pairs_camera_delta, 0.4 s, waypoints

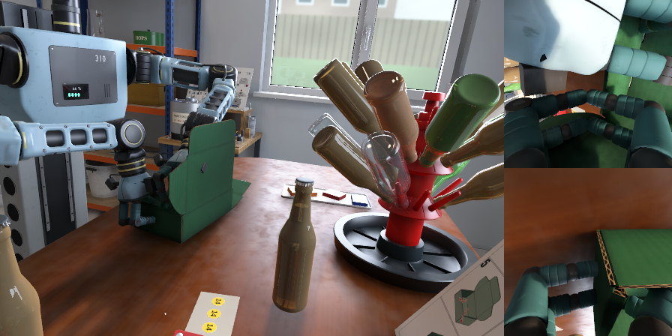R -242 142 766, 16 97 21, 44 -25 86, 3, tips 19 4 103, 19 23 112, -19 23 111, -19 4 102. L -179 82 723, -24 84 -49, 24 54 81, 0, tips 18 5 109, 19 -8 109, -19 -7 109, -19 6 109. Base. Camera 1136, 7 -96 -29

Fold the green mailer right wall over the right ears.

R: position x=-1 y=+2 z=+2 rotation rx=-0.5 ry=+0.0 rz=+0.6 grip=-3 thumb thumb_x=+0 thumb_y=+10 thumb_z=-12 index index_x=+0 index_y=-21 index_z=-11 middle middle_x=+0 middle_y=-23 middle_z=-19 ring ring_x=+0 ring_y=+15 ring_z=-18 | L: position x=-2 y=+22 z=+4 rotation rx=-0.1 ry=+0.4 rz=+0.0 thumb thumb_x=+0 thumb_y=-2 thumb_z=-1 index index_x=+0 index_y=+2 index_z=-2 middle middle_x=+0 middle_y=+2 middle_z=-2 ring ring_x=+0 ring_y=-2 ring_z=-2 | base forward=+0 left=+0 turn_left=+0.0
